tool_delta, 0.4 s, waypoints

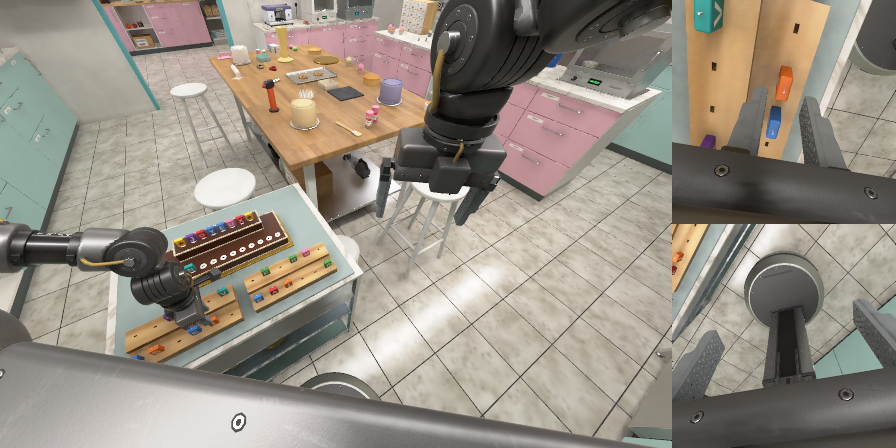R 130 252 235, 0 100 0, 99 0 -13, 110. L -365 644 207, 0 100 0, 51 0 -86, 29. Camera 751, 0 77 64, 100 0 0

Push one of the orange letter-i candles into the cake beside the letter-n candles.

R500500500500500500500 L499500547500500501500
